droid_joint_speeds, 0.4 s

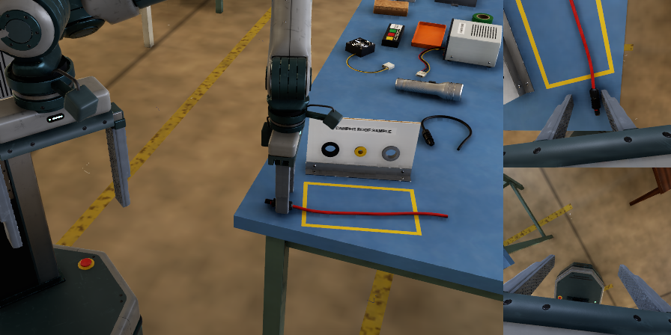R joints 115 8 -97 67 -66 97 -121, 662 4 274, 0 0 -100, 0 -100 0, 128. L joints -52 119 34 110 99 -65 -97, 531 449 18, 1 2 -100, 70 -72 0, 57. Torso joints 586. Camera 1267 -143 770, -66 46 -59, 56 83 1

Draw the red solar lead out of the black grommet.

[0.00, 0.00, 0.00, 0.00, 0.00, 0.00, 0.00, 0.00, 0.00, 0.00, 0.00, 0.00, 0.00, 0.00, 0.00, 0.50, 0.000]
